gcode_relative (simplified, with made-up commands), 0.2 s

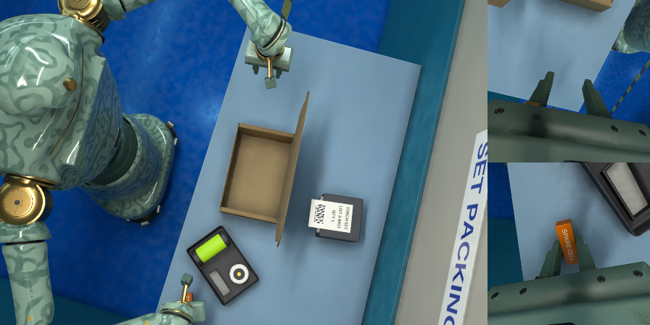R 484 -425 22, 0 -1 -100, 96 29 0, 24. L 563 228 182, 1 0 -100, -100 0 -1, 48. Base. Camera 608 -219 1241, -5 18 -98, 98 21 -1

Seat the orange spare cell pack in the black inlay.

T1 G91 G1 X0.0 Y0.0 Z0.0 A0.0 B0.0 C0.0 S12.2
